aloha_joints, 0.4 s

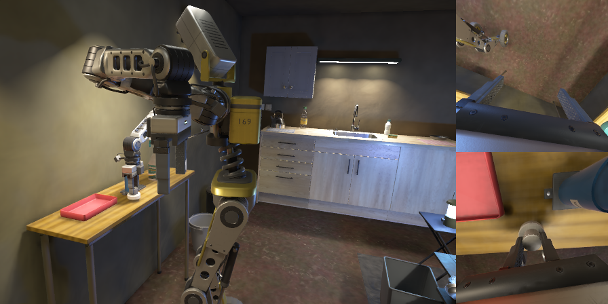R joints 82 23 -118 92 81 -60 -103, 418 -92 51, -1 0 -100, -7 -100 0, 33. L joints 112 30 73 111 70 88 36, 57 572 343, 0 0 -100, 0 100 0, 110. Torso joints 456. Base. Camera -85 1093 517, 7 -97 -22, -100 -8 4
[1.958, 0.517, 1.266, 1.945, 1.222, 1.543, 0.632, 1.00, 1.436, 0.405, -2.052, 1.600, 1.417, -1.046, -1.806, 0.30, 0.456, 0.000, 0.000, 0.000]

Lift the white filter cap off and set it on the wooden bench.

[1.956, 0.516, 1.268, 1.946, 1.223, 1.543, 0.633, 1.00, 1.398, 0.390, -2.061, 1.560, 1.396, -1.020, -1.815, 0.00, 0.456, 0.000, 0.000, 0.000]
